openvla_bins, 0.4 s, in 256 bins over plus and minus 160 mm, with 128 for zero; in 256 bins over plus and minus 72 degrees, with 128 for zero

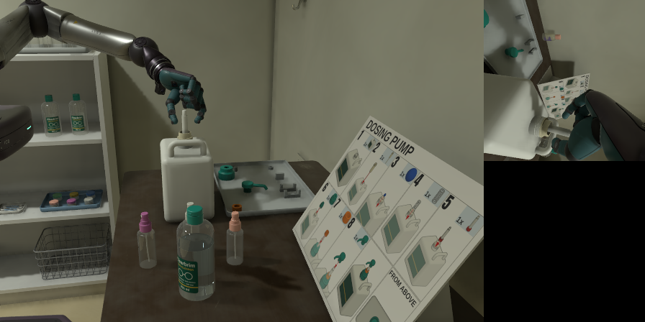R -131 -99 1008, 3 85 -52, 100 -3 2, 23, tips 15 20 124, 15 73 125, 6 44 66, -10 42 58, -22 41 53. Base. Camera 475, 1 -94 -34

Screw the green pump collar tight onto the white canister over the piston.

162 120 175 144 114 126 109 128 126 128 128 129 128 128 128 133 128 127 132 128 127 130 128 128 128
